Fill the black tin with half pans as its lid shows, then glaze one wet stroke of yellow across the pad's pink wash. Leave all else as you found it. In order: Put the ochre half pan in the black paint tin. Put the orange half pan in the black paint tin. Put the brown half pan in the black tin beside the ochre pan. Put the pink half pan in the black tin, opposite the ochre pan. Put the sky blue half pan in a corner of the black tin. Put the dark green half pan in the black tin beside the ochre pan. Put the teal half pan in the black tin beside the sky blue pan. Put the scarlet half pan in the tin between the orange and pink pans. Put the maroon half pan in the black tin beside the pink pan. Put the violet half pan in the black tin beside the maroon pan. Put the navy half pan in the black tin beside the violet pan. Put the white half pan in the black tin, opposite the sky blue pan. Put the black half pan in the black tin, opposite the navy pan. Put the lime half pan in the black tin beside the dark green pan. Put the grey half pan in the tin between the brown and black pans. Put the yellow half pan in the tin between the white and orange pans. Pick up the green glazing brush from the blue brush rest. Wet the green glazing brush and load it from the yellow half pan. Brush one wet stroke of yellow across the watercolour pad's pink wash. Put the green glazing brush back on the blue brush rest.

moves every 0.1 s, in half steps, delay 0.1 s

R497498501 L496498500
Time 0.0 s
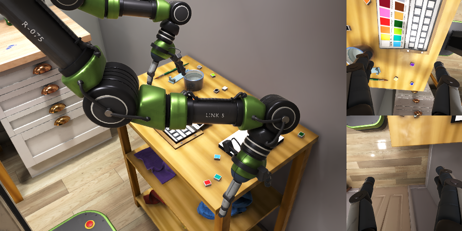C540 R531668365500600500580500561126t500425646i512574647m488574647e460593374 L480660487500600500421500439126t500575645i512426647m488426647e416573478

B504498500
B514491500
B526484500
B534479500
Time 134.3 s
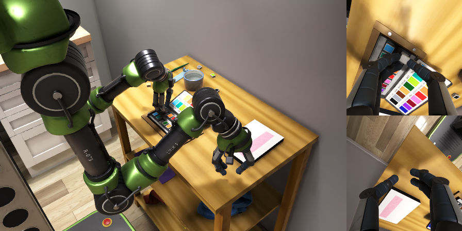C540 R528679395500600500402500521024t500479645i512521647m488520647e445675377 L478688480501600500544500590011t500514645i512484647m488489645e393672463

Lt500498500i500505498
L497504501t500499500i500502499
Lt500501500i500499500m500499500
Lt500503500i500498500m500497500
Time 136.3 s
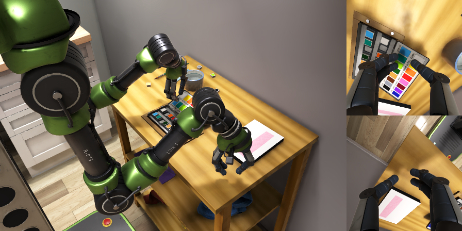C540 R528679395500600500402500521024t500479645i512521647m488520647e445675377 L495678490499600500559501581025t500522646i512479646m488480647e412664468

L604500564501534498500
L604518564499534497500
L601530561499532497500
L591534555499530497500
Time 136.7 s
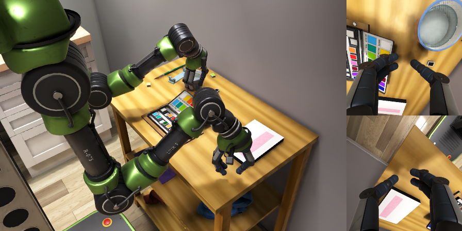C540 R528679395500600500402500521024t500479645i512521647m488520647e445675377 L514679501499600500575501567025t500522645i512479646m488480647e424656474

L577534547501524498500
L556530534501520498500
L540524523502514496500
L520520513
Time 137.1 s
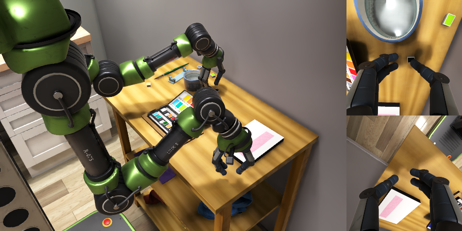C540 R528679395500600500402500521024t500479645i512521647m488520647e445675377 L527685509499600500583501555025t500522645i512479646m488480647e432649478

L509514505
L499510502
L498506499
hold
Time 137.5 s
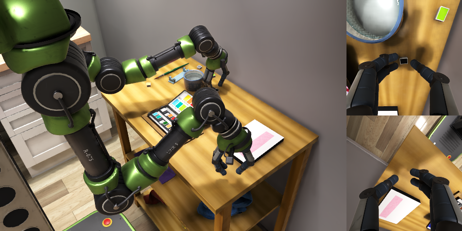C540 R528679395500600500402500521024t500479645i512521647m488520647e445675377 L529687510500600500585500553025t500522645i512479646m488480647e432649479

hold
hold
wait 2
L497506501
L497514501
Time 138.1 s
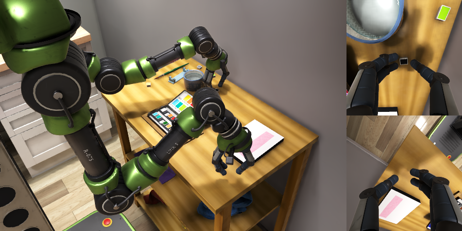C540 R528679395500600500402500521024t500479645i512521647m488520647e445675377 L529688510500600500585500553025t500522645i512479646m488480647e432649479

L497518501
L497516501t500496500i500503500m500504500
L497510501t500495500i500504500m500505500
Lt500495500m500505500
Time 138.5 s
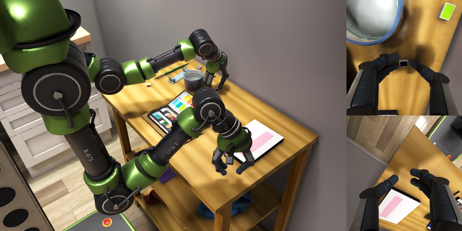C540 R528679395500600500402500521024t500479645i512521647m488520647e445675377 L529691510500600500585500553022t500520645i512480646m488482647e431649479

Lt500495500i500504500m500504500
Li500504500m500503500
Lt500499500i500499500m500501500
L497504501t500497498i500501499m500504498
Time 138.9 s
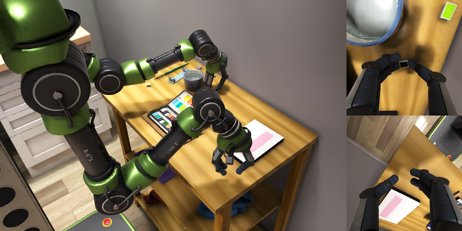C540 R528679395500600500402500521024t500479645i512521647m488520647e445675377 L529691510501600500585499553015t500516646i512485646m488484647e431649479

hold
L497502501t500496499i500502500m500505499
L497494501
L496486498
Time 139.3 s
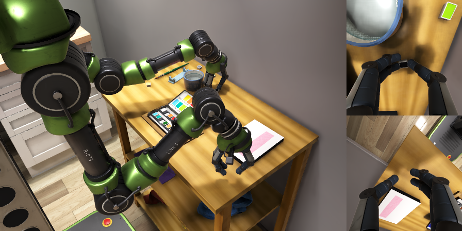C540 R528679395500600500402500521024t500479645i512521647m488520647e445675377 L529691510500600500585500553013t500515645i512485646m488484646e431649479

L494476494
L490468488500502500500
L482464475t500496499i500501500m500506498
L472464455498504499500
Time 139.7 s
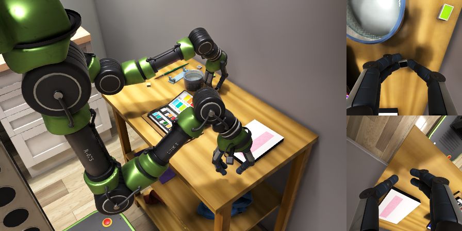C540 R528679395500600500402500521024t500479645i512521647m488520647e445675377 L528687509500600500585500553013t500515645i512486646m488484647e431650478

L459462433500506500500
L447460416499508502500
L439458402499510502500
L435462393499510502500
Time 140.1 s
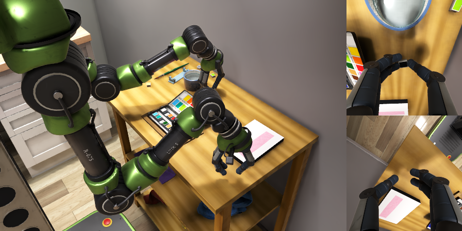C540 R528679395500600500402500521024t500479645i512521647m488520647e445675377 L521681497500600500587500550012t500514645i512487646m488484647e425656472

L431474387500510500500
L429488383499510502500
L429504383499510502500
L428514385499510502500
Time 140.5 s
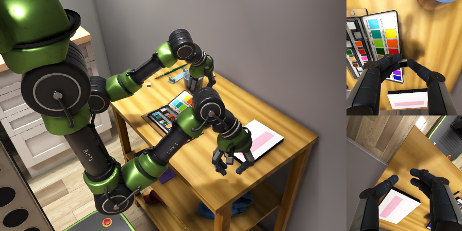C540 R528679395500600500402500521024t500479645i512521647m488520647e445675377 L511676480501600500589499545012t500514645i512487646m488484647e419661466

L429524386499510502500
L430528388500510500500
L436528398500510500500
L445526412497508501500
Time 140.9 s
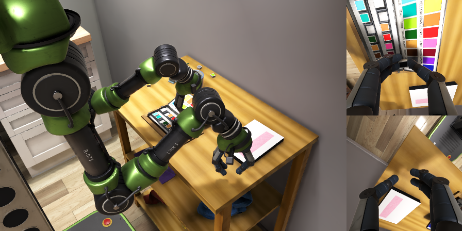C540 R528679395500600500402500521024t500479645i512521647m488520647e445675377 L498681457500600501592499539012t500514645i512487646m488484647e405668457

L459522433497506501500
L469520452
L483514473500502500500
L490512488500502500500
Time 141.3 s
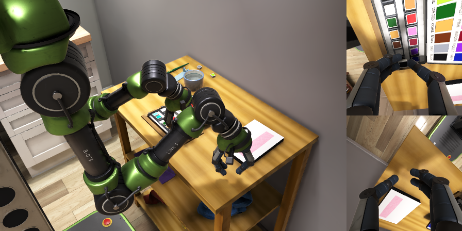C540 R528679395500600500402500521024t500479645i512521647m488520647e445675377 L492684446500600500593500536012t500514645i512487646m488484647e400669456

L496508498
L497506501
hold
L497502501
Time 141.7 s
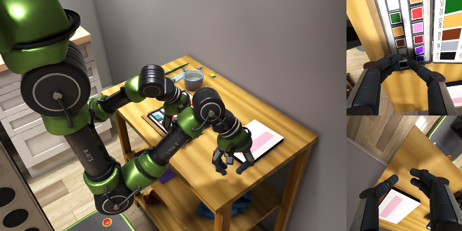C540 R528679395500600500402500521024t500479645i512521647m488520647e445675377 L491686445500600500594500535012t500514645i512487646m488484647e399670455

hold
hold
hold
L500502500500502500500
L500506500
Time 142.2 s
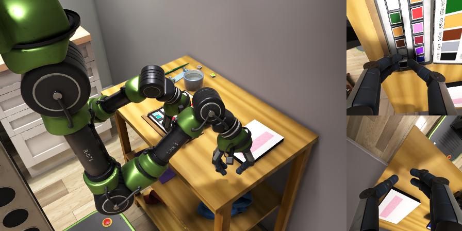C540 R528679395500600500402500521024t500479645i512521647m488520647e445675377 L491687445500600500594500535012t500514645i512487646m488484647e399670455

L500508500500502500500
L500508500500502500500
L497506501
L497504501t500498499m500505498
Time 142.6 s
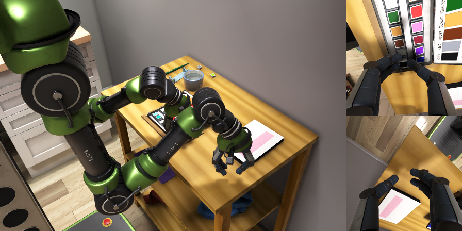C540 R528679395500600500402500521024t500479645i512521647m488520647e445675377 L491688445500600500594500534012t500514645i512487646m488484647e399670456

Lt500499500m500502500
L497502501t500501500i500499500m500499500
Lt500502500i500497500m500498500
Lt500503500i500496500m500496500
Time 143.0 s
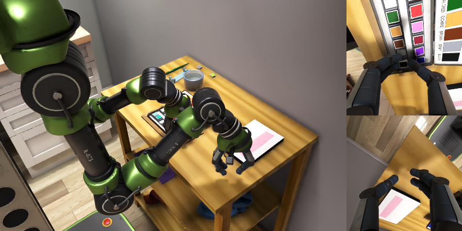C540 R528679395500600500402500521024t500479645i512521647m488520647e445675377 L491689445500600500594500533014t500516646i512486646m488484647e398670456

Lt500504500i500496500m500495500
hold
Lm500495500
Lm500495501
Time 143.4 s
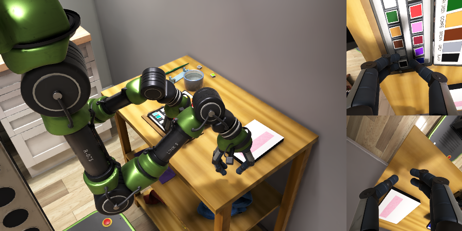C540 R528679395500600500402500521024t500479645i512521647m488520647e445675377 L491689445500600500594500533019t500518645i512483646m488482646e398670456

Lt500502500m500495501
L498494499m500494501
L498488499t500503500
L497478501497500501500t500505500i500498500m500493501
L494472506492500502500t500503500m500495501
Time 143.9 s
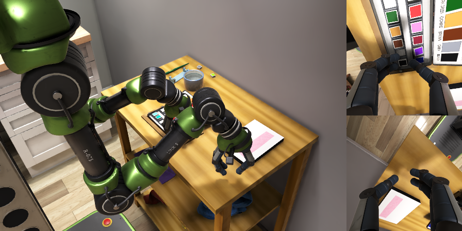C540 R528679395500600500402500521024t500479645i512521647m488520647e445675377 L491688445500600500594500533023t500520645i512482646m488478647e399670456

L495472513484498505500t500501500m500501500
L494478520477496508500m500504500
L493486521472496510500t500499500
L492492523469498511500
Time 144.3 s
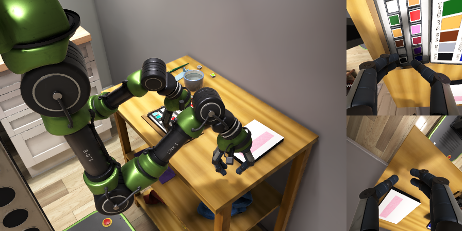C540 R528679395500600500402500521024t500479645i512521647m488520647e445675377 L491684446497600492594505534027t500522645i512480646m488477647e401669457

L493496521470498509500i500499501
L494500520473498508500
L495506513481500506500
L496512507
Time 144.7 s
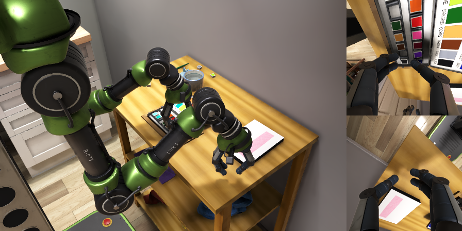C540 R528679395500600500402500521024t500479645i512521647m488520647e445675377 L490683450491596474593517533026t500522645i512479647m488479647e403669461

L496514503
L497512501
L497508501
L499506502
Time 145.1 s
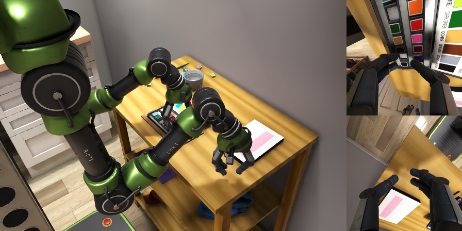C540 R528679395500600500402500521024t500479645i512521647m488520647e445675377 L489686450490595470593520532026t500522645i512479647m488479647e402669462

L500506504
L500506504
L502504505
L502506505t500501501
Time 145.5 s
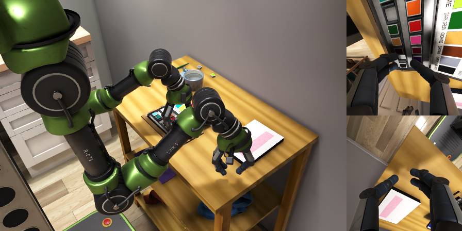C540 R528679395500600500402500521024t500479645i512521647m488520647e445675377 L490686451490595470593520532024t500520645i512479647m488479647e402669462

L503498504
L499488502t500503502
L497476501t500504502
L497466501
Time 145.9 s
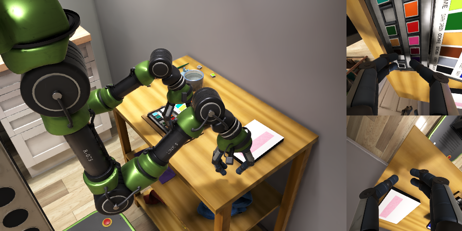C540 R528679395500600500402500521024t500479645i512521647m488520647e445675377 L490686452490595470593520532025t500521646i512479647m488479647e403669462

L498468499t500500499
L498478499
L497488501
hold
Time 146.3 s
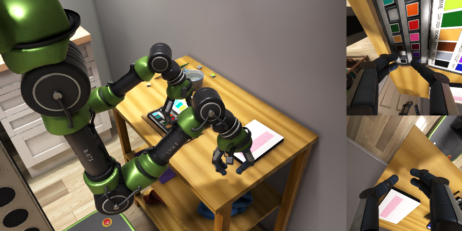C540 R528679395500600500402500521024t500479645i512521647m488520647e445675377 L490681451490595470593520532026t500522645i512479647m488479647e405668462

L497496501
hold
hold
L499498502500498500500
L505496512500492500500
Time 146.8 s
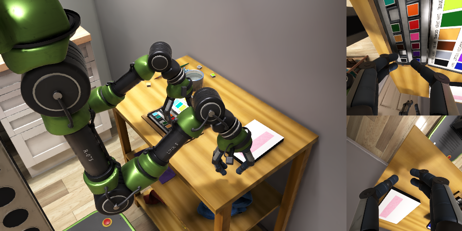C540 R528679395500600500402500521024t500479645i512521647m488520647e445675377 L490681452490595470592520532025t500522645i512479647m488479647e405668462

L511492526501484498500
L521488545502474496500
L530486563502464496500
L536484573505458496500
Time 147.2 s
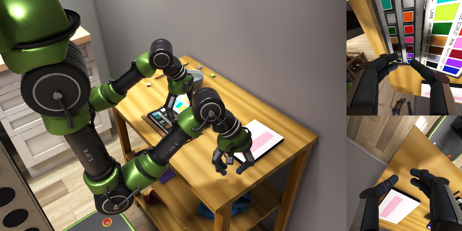C540 R528679395500600500402500521024t500479645i512521647m488520647e445675377 L494679458495595470587519545025t500522645i512479647m488479647e407667464

L538484577505456496500
L539484575505456496500
L538486577505456496500
L537488576505456496500
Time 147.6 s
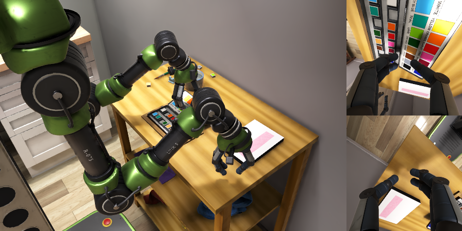C540 R528679395500600500402500521024t500479645i512521647m488520647e445675377 L502677472505596472573516567025t500522645i512479647m488479647e412664467

L537490576506456497500
L538494574506454497500
L539498575506454497500
L538502577506456497500
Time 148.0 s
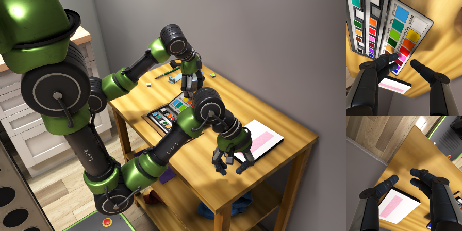C540 R528679395500600500402500521024t500479645i512521647m488520647e445675377 L509676485514597478552512585025t500522645i512479647m488479647e417661470

L537504576507456499500
L537506576507456499500
L537508576507456499500
L535510575507456499500
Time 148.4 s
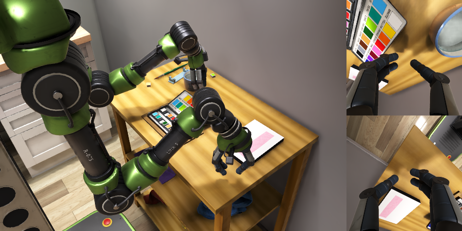C540 R528679395500600500402500521024t500479645i512521647m488520647e445675377 L516677499519597486528509596025t500522645i512479647m488479647e423657474

L535510575507454499500
L533510574507454499500
L532512576507456499500
L531512578506456501500
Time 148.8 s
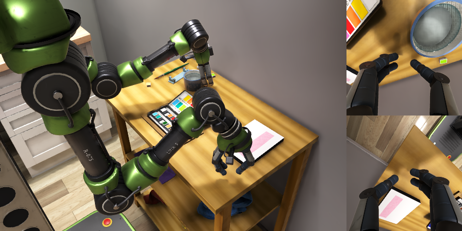C540 R528679395500600500402500521024t500479645i512521647m488520647e445675377 L523679512521598495501505600025t500522645i512479647m488479647e431650477

L529512577506456501500
L529512577506456501500
L529514574506456501500
L524512562504464500500
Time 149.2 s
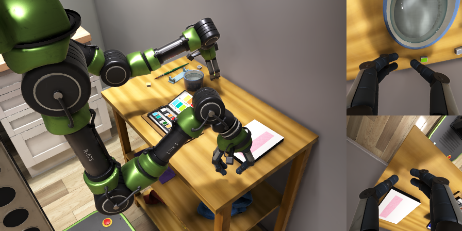C540 R528679395500600500402500521024t500479645i512521647m488520647e445675377 L528682524521598503477502597025t500522645i512479647m488479647e437643481

L516512547504472500500
L507510526
L501510512
L499508502500498500500
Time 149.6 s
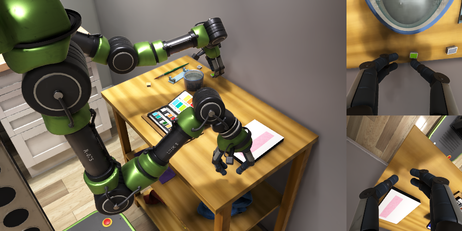C540 R528679395500600500402500521024t500479645i512521647m488520647e445675377 L531684532519598508462500593025t500522645i512479647m488479647e444633485

L497506501
hold
hold
hold
hold
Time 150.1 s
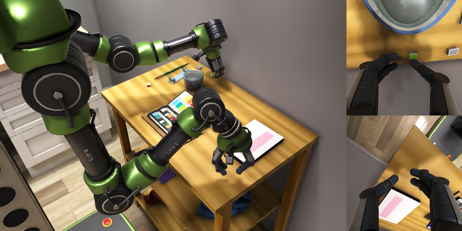C540 R528679395500600500402500521024t500479645i512521647m488520647e445675377 L531685532519598508462500592025t500522645i512479647m488479647e444632486

hold
L497508501
L497516501
L497518501
L497514501
L497508501
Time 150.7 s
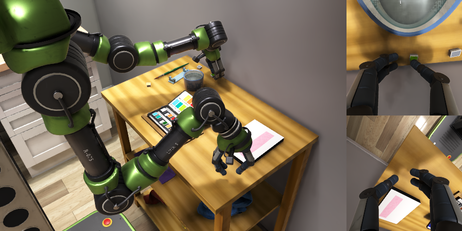C540 R528679395500600500402500521024t500479645i512521647m488520647e445675377 L531688533519598508462500592025t500522645i512479647m488479647e444632486

L496504500
L492504498
L488504498t500501501
L477504497
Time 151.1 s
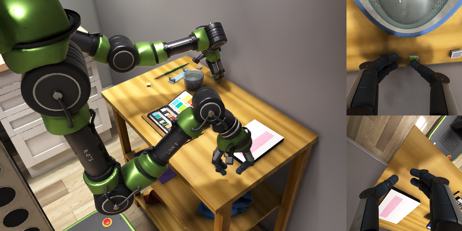C540 R528679395500600500402500521024t500479645i512521647m488520647e445675377 L531688533519598508462500592025t500521645i512479647m488479647e444633486

L468504497
L462506496
L462506496
L466506496t500502501
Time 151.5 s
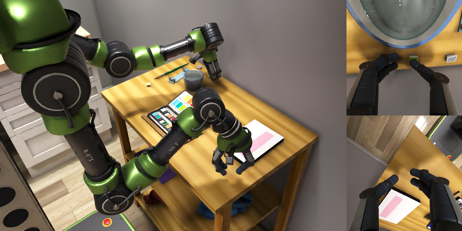C540 R528679395500600500402500521024t500479645i512521647m488520647e445675377 L526688532520598509462499593025t500521645i512479647m488479647e439640485

L472504497
hold
L490506497
Lt500502501
